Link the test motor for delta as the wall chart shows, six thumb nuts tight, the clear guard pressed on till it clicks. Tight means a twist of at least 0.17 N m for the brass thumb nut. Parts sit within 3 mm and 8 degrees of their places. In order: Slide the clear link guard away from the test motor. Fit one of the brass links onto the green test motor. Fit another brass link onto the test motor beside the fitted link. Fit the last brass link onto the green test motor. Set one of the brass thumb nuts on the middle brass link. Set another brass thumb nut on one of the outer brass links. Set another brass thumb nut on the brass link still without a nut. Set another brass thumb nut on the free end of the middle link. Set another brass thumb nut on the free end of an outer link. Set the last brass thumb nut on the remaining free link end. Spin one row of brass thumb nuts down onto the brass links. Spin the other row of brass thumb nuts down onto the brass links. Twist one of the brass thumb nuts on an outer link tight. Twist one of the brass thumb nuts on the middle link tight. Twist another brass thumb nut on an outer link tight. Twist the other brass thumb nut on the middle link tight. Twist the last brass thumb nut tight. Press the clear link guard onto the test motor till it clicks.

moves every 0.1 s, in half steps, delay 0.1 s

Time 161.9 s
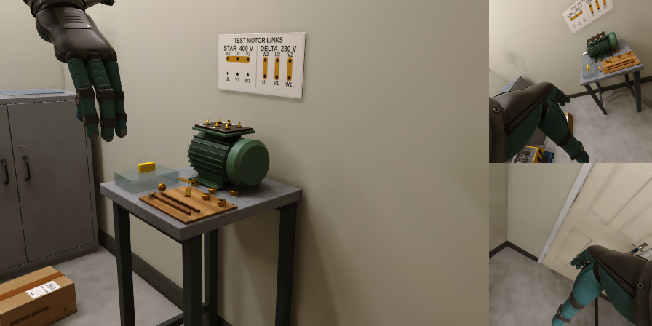C515 R453514377501600504563502422096t515488623i521606624m504606625r487607622e423445308 L348515439501600500466500406096t515512623i521394624m504394625r487393622e249483402

hold
Lm500502500
Li498500500m500519499r500511501
Li496500500m500544485r500542494
Li495500500m502555462r502564467
Lm502542456r503552448
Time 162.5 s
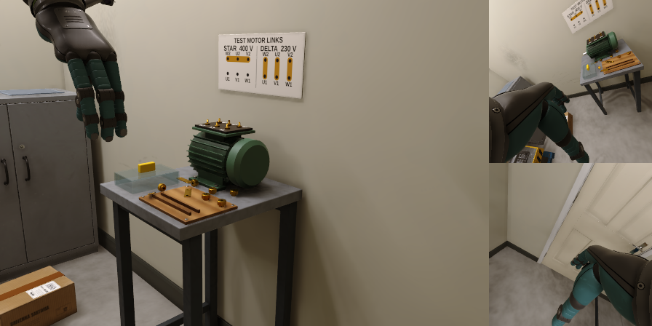C515 R453514377501600504563502422096t515488623i521606624m504606625r487607622e423445308 L348515439501600500466500406086t515512623i518395624m504427618r487422620e249483402

Li498500500m502518468r503524455
Lr501503476
Lm500501494r500500492
Lm500500496r500499496
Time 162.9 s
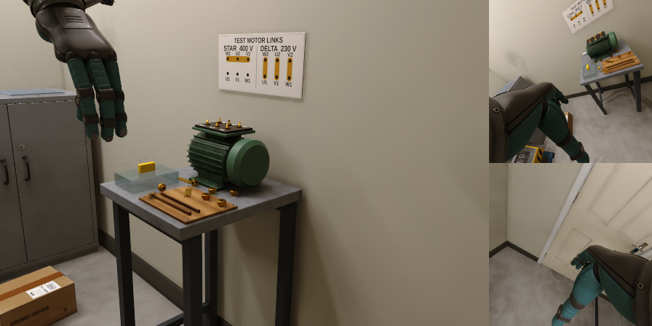C515 R453514377501600504563503422096t515488623i521606624m504606625r487607622e423445308 L348515439501600500466500406072t515512623i516395624m506456578r490460569e249483402

B502500499
B508500498
B516500496
B525500493
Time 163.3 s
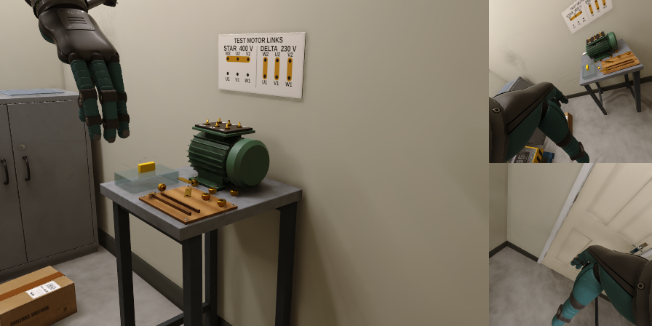C515 R455515378501600504562502422096t515488623i521606624m504606625r487607622e424445309 L349515440501600499466500406072t515512623i516395624m506456575r490459566e251483404

B532500491
B540500489
B546501487
B553502485
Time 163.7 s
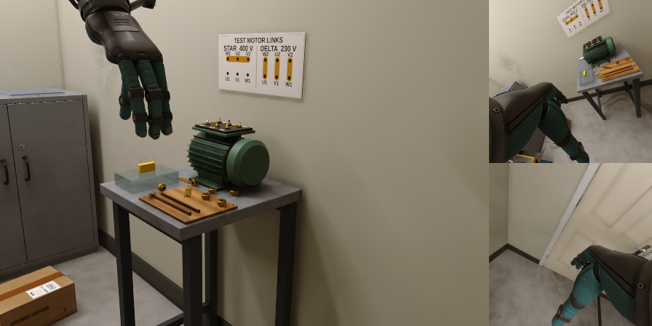C515 R468515384501600504560502420096t515488623i521606624m504606625r487607622e434445315 L365515449501600500463500407072t515512623i516395624m506456575r490459566e263483414

B558502484
B562503482
B566504481
B569505481
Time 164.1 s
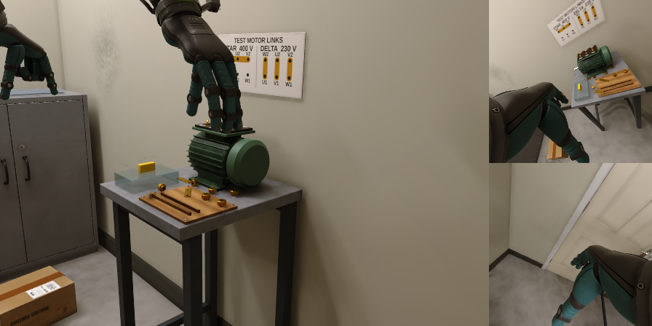C515 R491514394501600504556502417096t515488623i521606624m504606625r487607622e452445327 L391515465501600500459500409072t515512623i516395624m506456575r490459566e287483434

B571506480
B572507480
B572508480
B571510480
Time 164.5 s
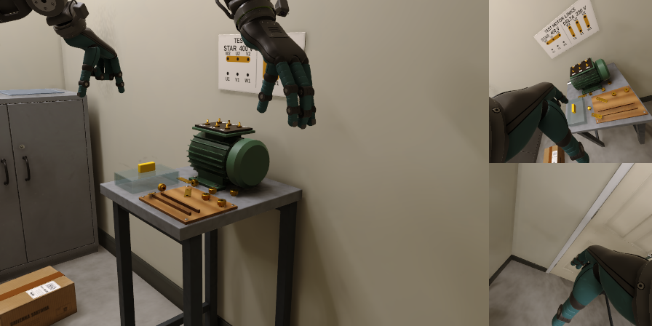C515 R518514407502600504551503414096t515488623i521606624m504606625r487607622e476445341 L423515484501600500453500412072t515512623i516395624m506456575r490459566e317483458

B569511480
B566510481
B562510482
B557511484
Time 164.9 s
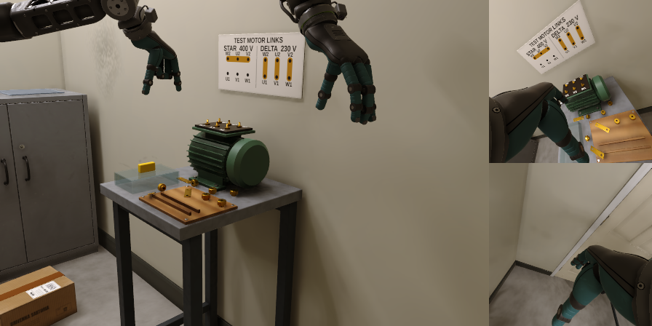C515 R544514419502600504546503411096t515488623i521606624m504606625r487607622e498445356 L453515501501600500448500414072t515512623i516395624m506456575r490459566e346483482

B551511485
B546510487
B539509489
B532508491
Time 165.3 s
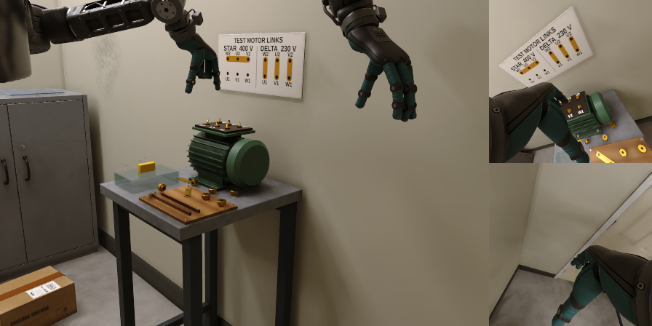C515 R563514428502600504542503409096t515488623i521606624m504606625r487607622e515445367 L476515513500600500445500417072t515512623i516395624m506456575r490459566e369483500

B525506493
B517504495
B509503497
hold
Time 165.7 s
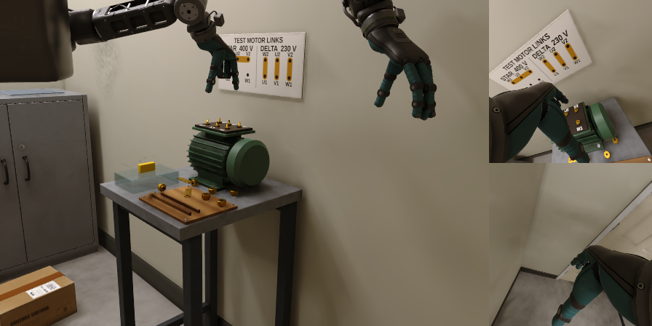C515 R572514432502600504540502409096t515488623i521606624m504606625r487607622e524445373 L486515519501600499443500418072t515512623i516395624m506456575r490459566e381483508

hold
hold
hold
hold
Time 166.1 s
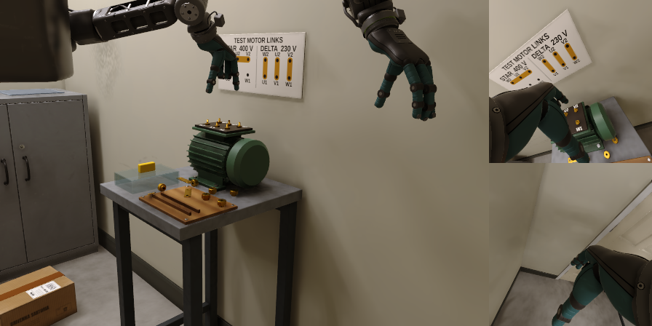C515 R571514432502600504540502408096t515488623i521606624m504606625r487607622e524445373 L486515519501600499443500418072t515512623i516395624m506456575r490459566e381483509

hold
hold
hold
Le506526494
Le512552488
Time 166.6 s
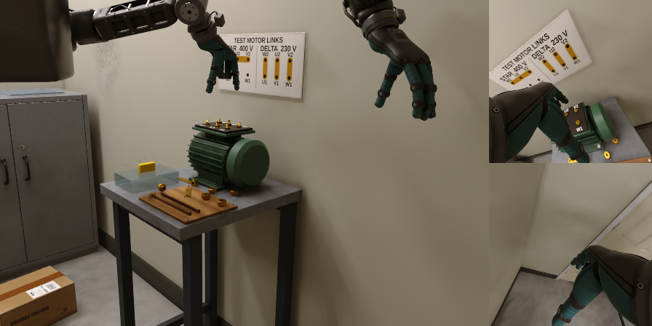C515 R571514432502600504540503408096t515488623i521606624m504606625r487607622e524445373 L486515519500600500443500418072t515512623i516395624m506456575r490459566e381483509

L502500498e517568481
Le521572477
Le525574473
Le529574469
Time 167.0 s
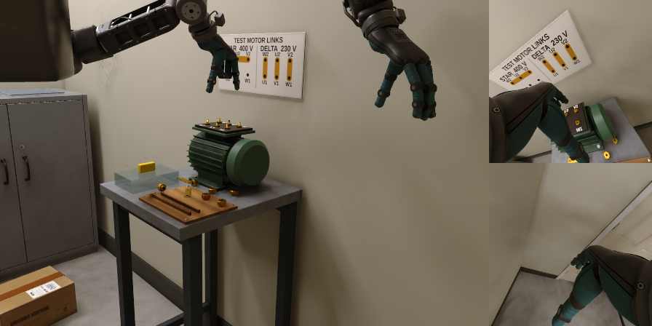C515 R571514432502600504540503408096t515488623i521606624m504606625r487607622e524445373 L486515519501600499443500418072t515512623i516395624m506456575r490459566e385495506

Le533570465
Le537568463
Le541564460
Le542560456
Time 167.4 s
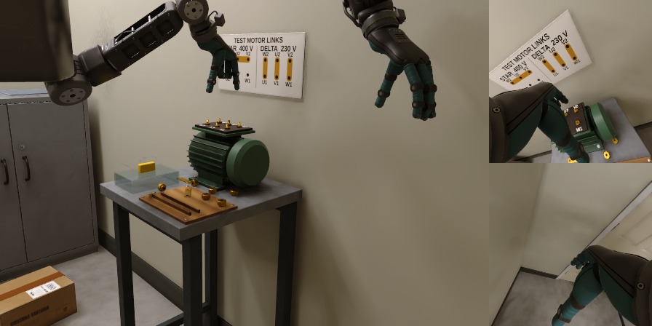C515 R571514432502600504540502408096t515488623i521606624m504606625r487607622e524445373 L486515519501600499443500418072t515512623i516395624m506456575r490459566e391510498

L502500498e533542467
Le515520483
hold
hold
